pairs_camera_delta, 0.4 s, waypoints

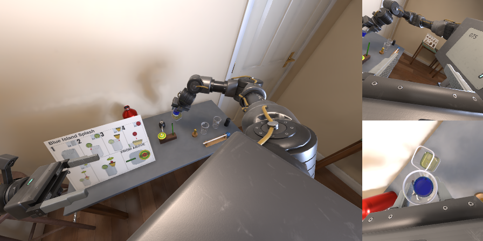R -26 -76 825, -28 23 93, 93 29 21, 51. L -245 140 318, 93 -21 29, 35 41 -84, 110. Base. Head -42 48. Camera 718, 0 -67 -74

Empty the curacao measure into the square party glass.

R: position x=-37 y=-35 z=+19 rotation rx=-4.9 ry=+1.8 rz=+16.3 grip=-6 | L: position x=+0 y=+0 z=+0
